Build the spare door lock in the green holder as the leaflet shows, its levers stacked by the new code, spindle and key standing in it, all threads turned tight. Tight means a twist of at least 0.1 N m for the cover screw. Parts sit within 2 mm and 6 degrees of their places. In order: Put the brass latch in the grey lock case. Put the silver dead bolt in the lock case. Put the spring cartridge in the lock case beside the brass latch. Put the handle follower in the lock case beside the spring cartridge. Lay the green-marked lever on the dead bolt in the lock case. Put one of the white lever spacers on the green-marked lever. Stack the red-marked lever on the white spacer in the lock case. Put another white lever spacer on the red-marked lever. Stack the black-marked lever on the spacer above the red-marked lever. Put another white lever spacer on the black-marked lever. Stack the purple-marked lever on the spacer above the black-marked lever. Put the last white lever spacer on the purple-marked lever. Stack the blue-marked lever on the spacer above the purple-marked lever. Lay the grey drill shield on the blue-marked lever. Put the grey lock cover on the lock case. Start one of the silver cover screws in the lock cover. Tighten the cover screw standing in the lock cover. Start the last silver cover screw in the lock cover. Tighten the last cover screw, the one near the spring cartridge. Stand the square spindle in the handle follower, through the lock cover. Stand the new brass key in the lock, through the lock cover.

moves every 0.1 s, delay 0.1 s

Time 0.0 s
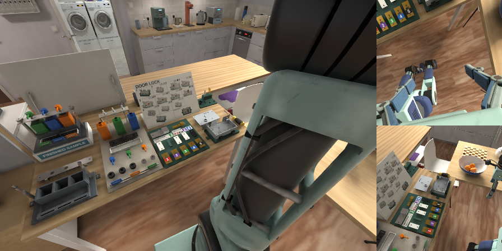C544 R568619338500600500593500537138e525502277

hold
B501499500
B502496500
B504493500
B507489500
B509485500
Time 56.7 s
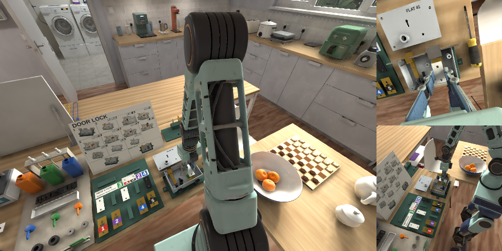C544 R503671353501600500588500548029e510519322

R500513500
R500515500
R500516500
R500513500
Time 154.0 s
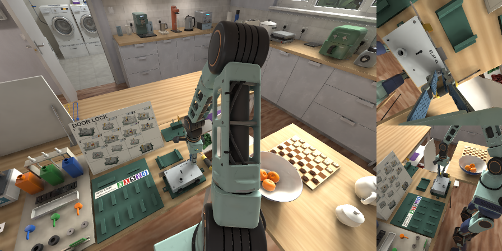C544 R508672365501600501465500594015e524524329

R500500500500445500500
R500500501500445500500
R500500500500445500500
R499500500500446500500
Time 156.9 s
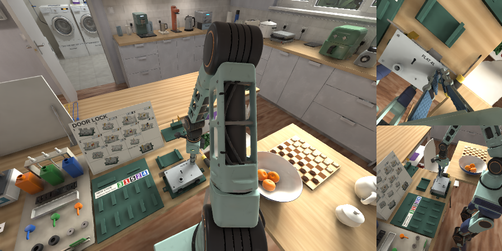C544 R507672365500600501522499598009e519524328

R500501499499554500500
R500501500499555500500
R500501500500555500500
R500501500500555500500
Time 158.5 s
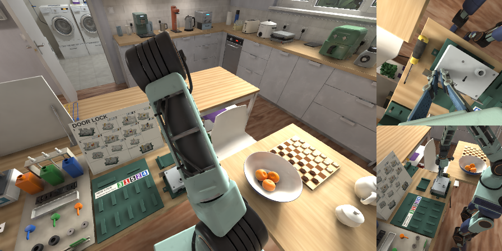C544 R507672366500600501462501408009e484529322

R501500500500555500500
R501500500500555500500
R501500500500555500500
R500500500500543500500
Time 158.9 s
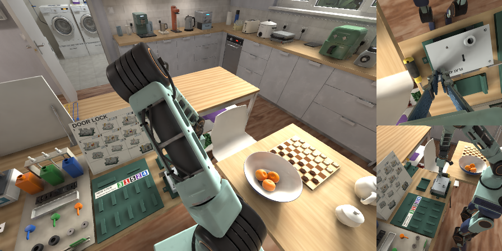C544 R507672366500600501406500465009e476534321

R500500500500521499500
R500500500500505499510
R500500500500500500507
hold
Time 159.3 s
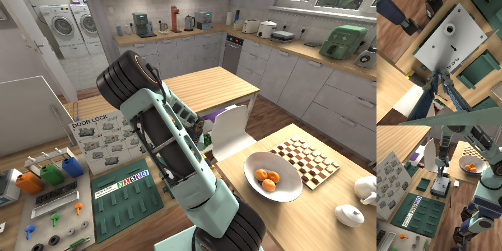C544 R507672366500600501400500504009e472536320

hold
hold
R500500500
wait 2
R500500500499477500500
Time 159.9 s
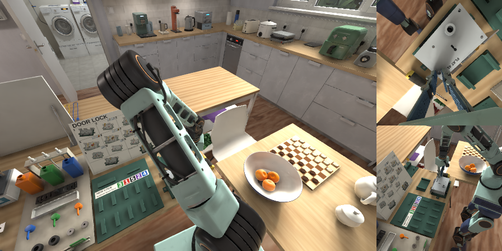C544 R507672366500600501400500504016e472536320

R500500500499454500500
R500499500500445500500
R500499499500446500500
R500499500500445500500
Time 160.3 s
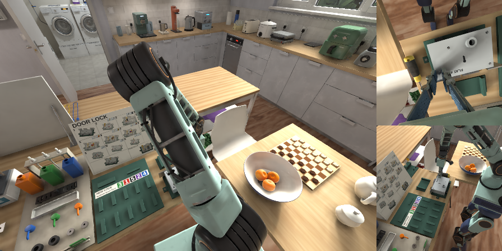C544 R507672366500600501418500443016e477533321

R500499500500445500500
R499499500500444500500
R500500499500445500500
R500500500500446500500
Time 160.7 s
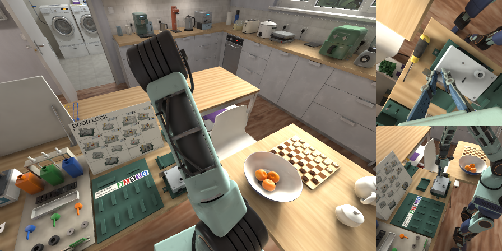C544 R507672366500600501487501401016e486528323

R500499500499445500500
R500499500499445500500
R500500499500444500500
R500500499500444500500
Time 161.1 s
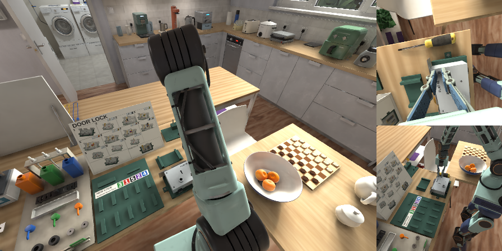C544 R507672366501600501564500423016e495526324

R500500500500445500500e517497503
R501500500499445500500
R501500499499446500500
R500500500500444500500
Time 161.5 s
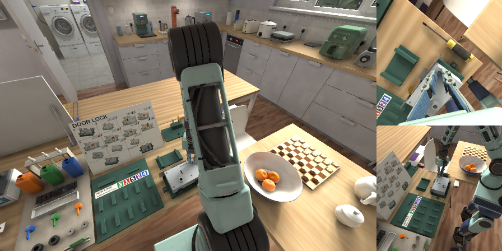C544 R507672365501600500600499496016e503524326

R500500500500446500500
R500500500500445500500
R501500501499446500500
R501500500499445500500
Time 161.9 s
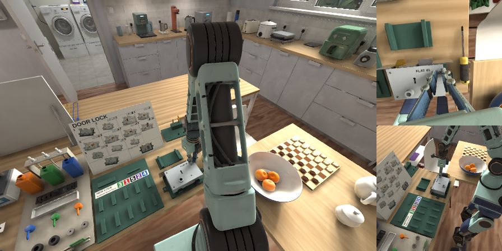C544 R507672365501600501571499571016e511524327

R500500500500445500500
R500500500500446501500
R500500501500446500500
R500500501500445500500
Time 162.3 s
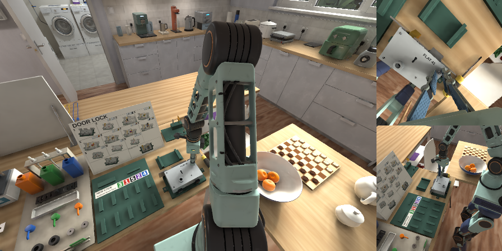C544 R508672365501600501496500600016e520524328

R499500500500445500500
R500500500500445500500
R500500500500445500500e518505502
R500500500500446500500
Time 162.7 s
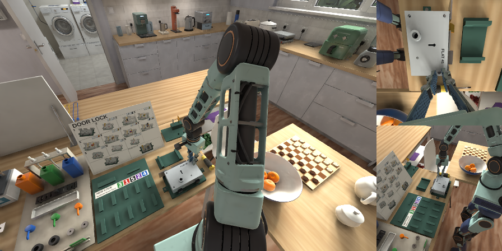C544 R508672365501600501423501564016e528526329

R500500500500446500500
R500500500500445500500
R500500500500449500500
R500502500500469500500
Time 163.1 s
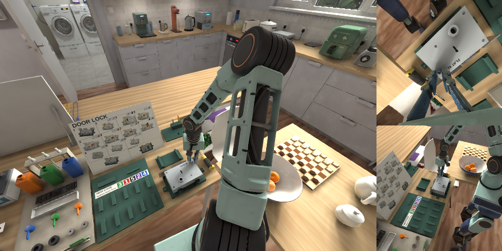C544 R508672366501600501401501487016e537528330

R500503500
hold
hold
R500500500500500500500
R500500500500500500484
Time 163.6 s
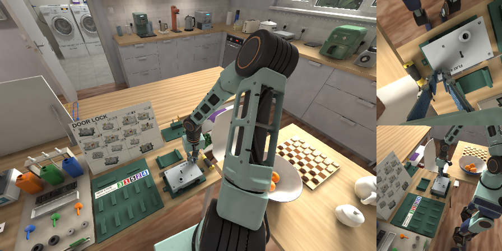C544 R508673366501600501405501469016e540530331

hold
hold
hold
hold
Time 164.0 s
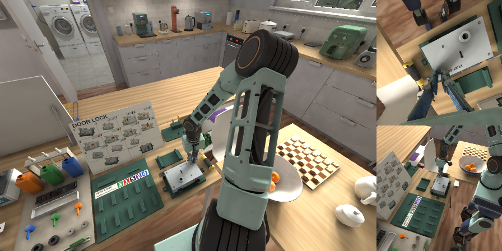C544 R508673366501600501405501469010e540530331

hold
R500500500500512500500
R501500500500534500500
R501500500500550500500
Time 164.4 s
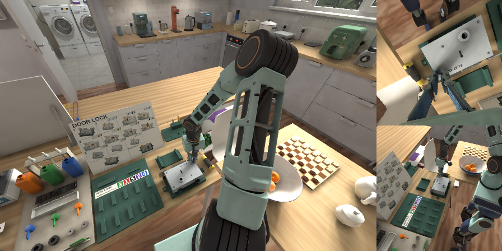C544 R508673366501600501403501476009e539529331

R501501500500554500500
R500501500500554500500
R500501500499555500500
R500501499499554500500
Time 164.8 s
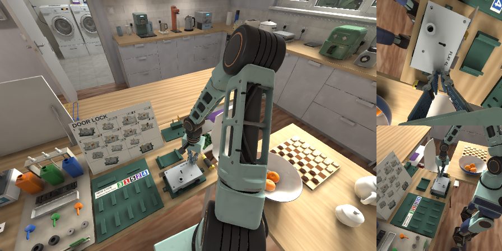C544 R508673366501600501415500552009e531527330

R500501499500555500500
R500501499500555499500
R500501499500555499500
R500501499500554500500
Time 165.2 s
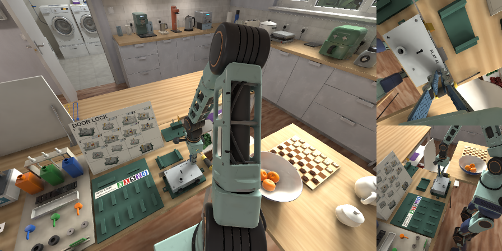C544 R508673366500600501481499598009e523525329

R500501499500555500500
R500501500500555500500
R500501500499555500500
R500501500499554500500
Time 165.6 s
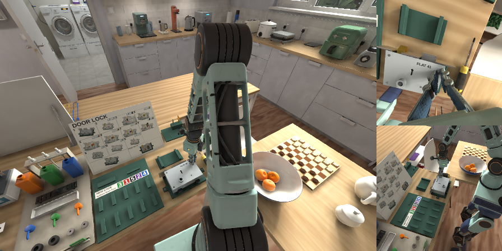C544 R507673365500600501559499580009e515524328

R500501500500555500500
R500501500500555499500
R500501500500555499500
R500501500500555500500
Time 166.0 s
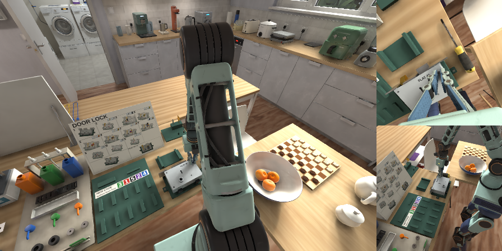C544 R507673365500600500599500511009e507524327

R500501500500554500500
R500501500500555500500e475504496
R500500500500555499500
R500500500500555499500
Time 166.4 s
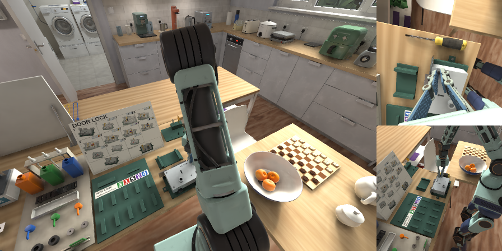C544 R507673365500600501576501435009e498525325

R500500500500555500500
R500500500500556500500
R500500500500554499500
R500500500500554499500
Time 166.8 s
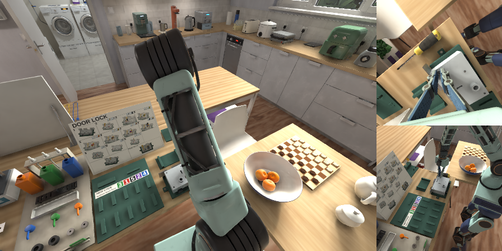C544 R507673366500600501502501400009e488528323

R501500500500555500500
R501500500500555500500
R501500500500556499500
R501500500500555499500
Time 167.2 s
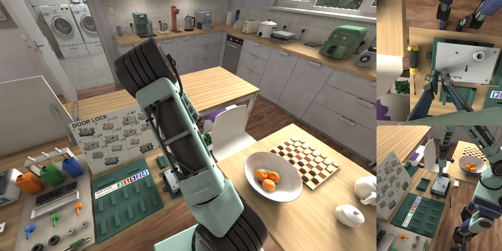C544 R507673366499600501428500431009e479532322

R501500500500556500500
R501500500500542500500
R500500500500521500500
R500500500500505499510
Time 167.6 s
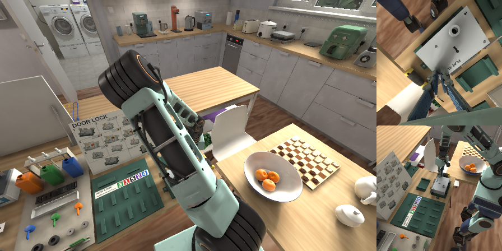C544 R507673366500600501400500499009e472537320

R500500500500500499507
hold
hold
hold
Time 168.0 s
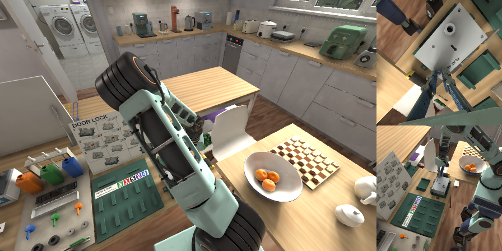C544 R507672366500600501400500504016e471537319

hold
R500501500500477500500
R500500500500455500500
R500500499500448500500
R500500499500446500500
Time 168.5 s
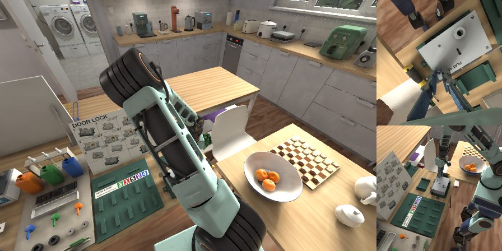C544 R507672366500600501404501472016e474535320

R500499500500446500500
R500499500500446500500
R500499500500447500500
R500499500500446500500
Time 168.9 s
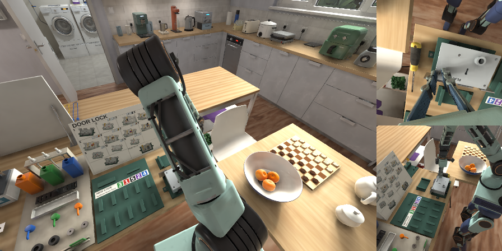C544 R507672366500600501454501411016e483530322

R500499500499446500500
R500499499499446500500
R500500500500447500500
R500500500500447500500
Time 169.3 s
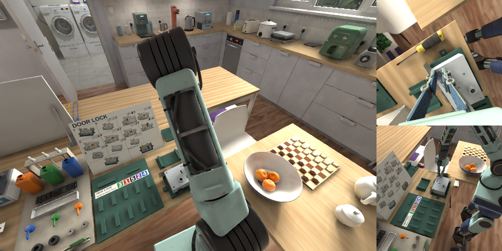C544 R507672365501600501533500406016e492526324

R500500500500447500500
R500499500500446500500
R500500499499448500500
R500500499499447500500
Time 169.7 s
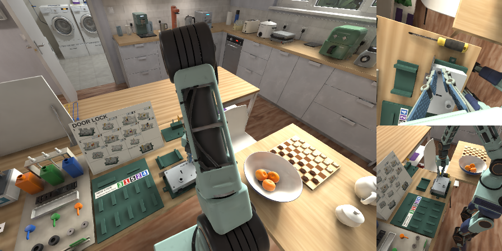C544 R507672366501600501591500459016e501524325

R500500500500447500500
R501500500500448500500e515499503
R501500500500447500500
R500500500500446500500
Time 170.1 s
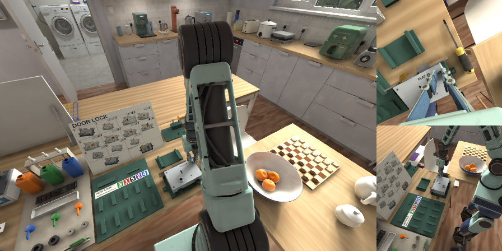C544 R507672365501600501593499536016e508524326

R500500500499447500500
R500500500499446500500
R501500501500446500500
R500500501500446500500
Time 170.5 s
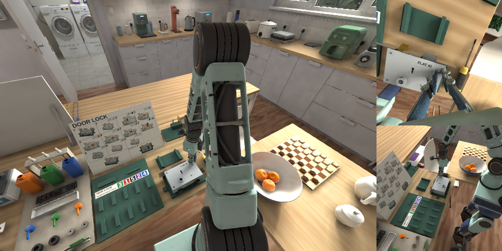C544 R507672365501600500538499593016e516524328

R500500500500448500500
R500500500500447500500
R500500500500447500500
R500500500500446500500
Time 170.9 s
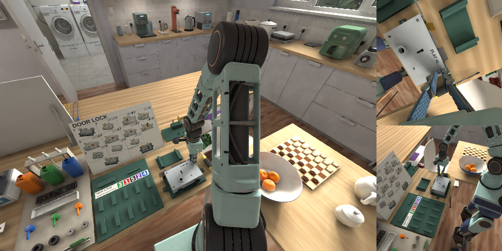C544 R508672365501600501459500591016e524525329

R500500500500447500500
R500500500500448500500e518505502
R500501500499448500500
R500501500499451500500
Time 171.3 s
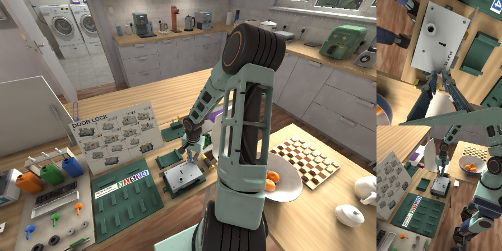C544 R508672365501600501406501533016e532526330

R500501501500469501500
R500503500
R500502500500499500500
hold
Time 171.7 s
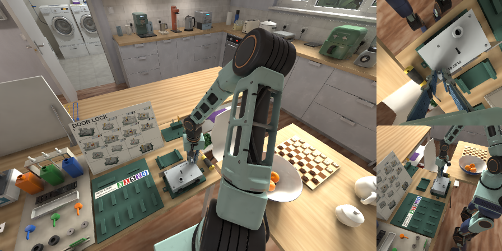C544 R508673366501600500401501486016e538529331

R500501500
R500501500500500500492
R500501500500500500492
R500501500500500500492
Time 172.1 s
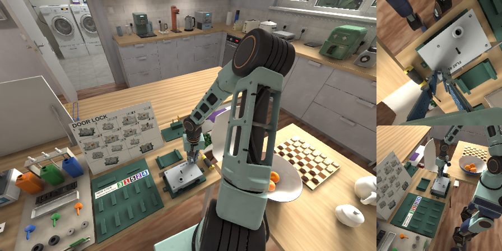C544 R508673366501600500401501486014e538529331

R500500500500500500489
hold
hold
R500500500500504500500
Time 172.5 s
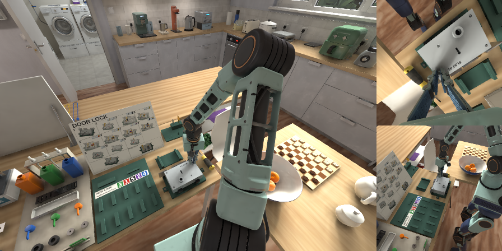C544 R508673366501600500401501486009e538529331

R500500500500523500500
R501500499500543500500
R500500499500551500500
R500500499500553500500
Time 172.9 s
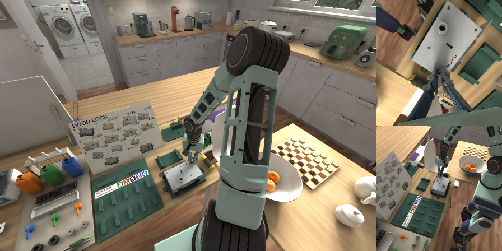C544 R508673366500600500404500529009e535528331

R500500499500553499500
R500500499500554500500
R500500499500554500500
R500501499499554500500
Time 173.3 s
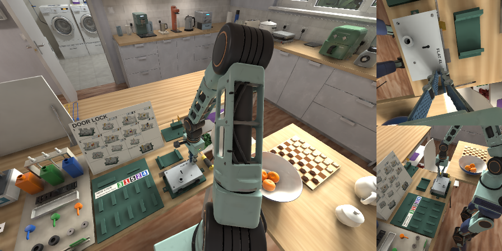C544 R508673365501600501455499589009e526525330

R500500499499553500500
R500500499500554500500
R500501499500553500500
R499501500500554500500
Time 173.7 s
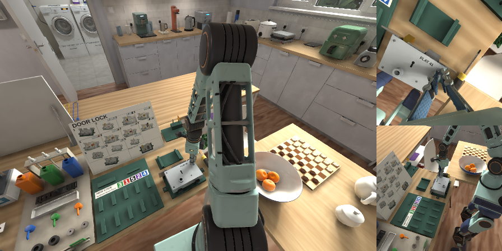C544 R508673365500600501533499594009e518524329

R499501500500553500500
R499501500500553500500
R499501500500553500500
R499501500500553500500
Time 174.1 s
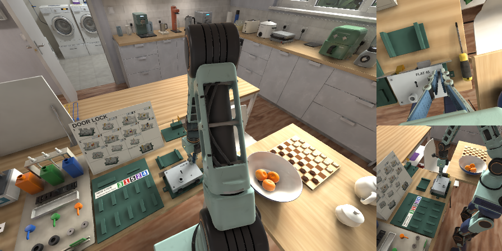C544 R507673365500600501591499542009e510524327

R500501500500554500500
R500501500500553500500e477503496
R500501500500554500500
R500501500500553500500
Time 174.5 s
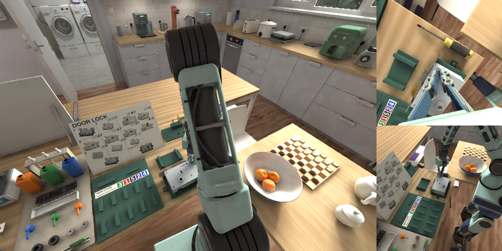C544 R507673365500600501593500463009e502525326

R500501500500554500500
R500501500500554500500
R500501500500553500500
R500501500500553499500
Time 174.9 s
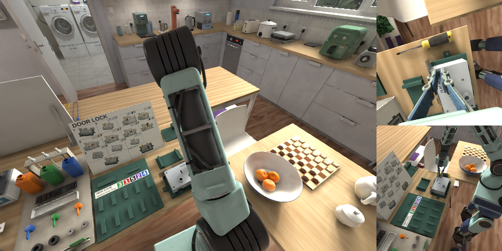C544 R507673366500600501537501407009e493526324

R500500500500553499500
R500500500500554500500
R501500500500554500500
R501500500500554500500
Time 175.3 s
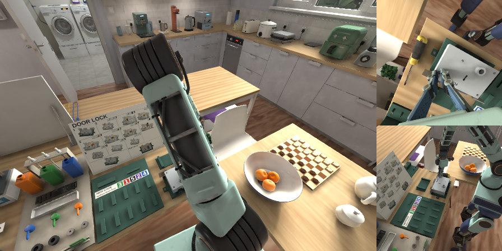C544 R507672366500600501459500409009e484530322

R501500500500554499500
R501500500500553499500
R501500500500553500500
R501500500500550500500
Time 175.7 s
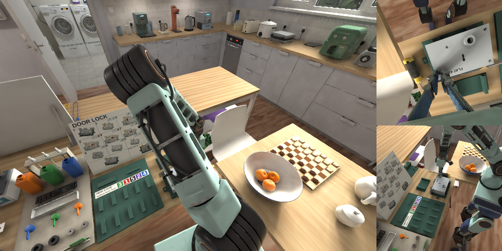C544 R507672366500600501406500466009e475534321

R500500500500532499500
R500500500500512499510
R500501500500502500507
hold
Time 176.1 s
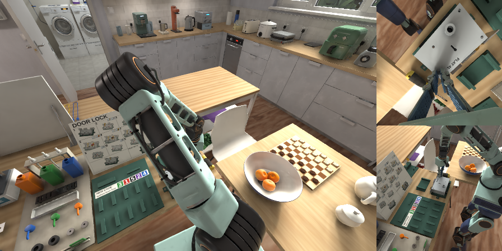C544 R507672366500600501400500504011e471537320

hold
R500501500
hold
hold
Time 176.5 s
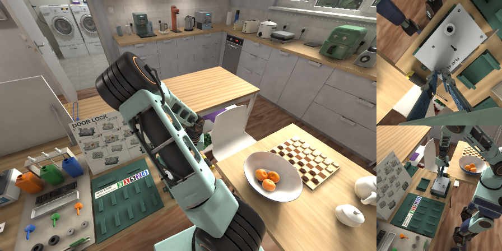C544 R507672366500600501400500504016e471537320

R500501500500477500500
R499500500500454500500
R500500499500446500500
R500500499500446500500
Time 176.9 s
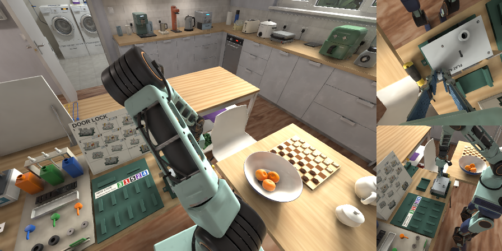C544 R507672366500600501407500462016e474535320

R500499499500445500500
R500499500500449500500e517491503
R500500500501469500500
R499501500
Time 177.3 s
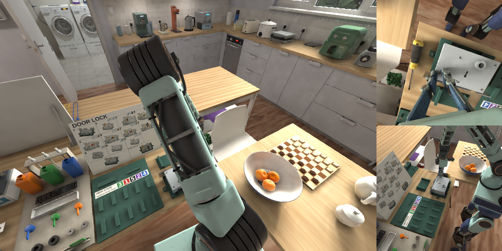C544 R507672366500600501459501409016e482530322

R500501500500498500500
hold
R500501500500500500484
R500501500500501500500
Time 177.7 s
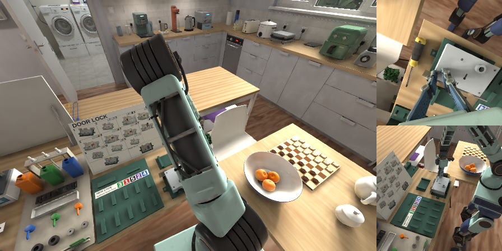C544 R507672366500600501463501407016e483530322

hold
hold
hold
hold
